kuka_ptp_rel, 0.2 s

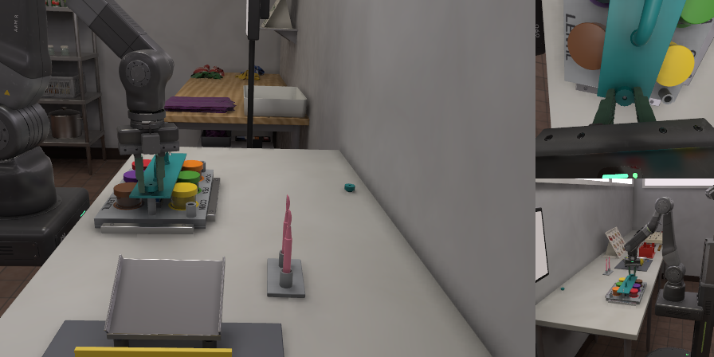R joints 8 20 114 0 46 -116, 375 -110 947, 0 0 -100, 95 32 0, 26. Torso joints 453. Base. Camera 558 -970 1268, 6 94 -33, 100 -5 4

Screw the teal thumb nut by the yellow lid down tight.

PTP_REL {A1 -0.03, A2 -0.01, A3 0.03, A4 -0.06, A5 -0.05, A6 21.20}
GRIP(23.2)
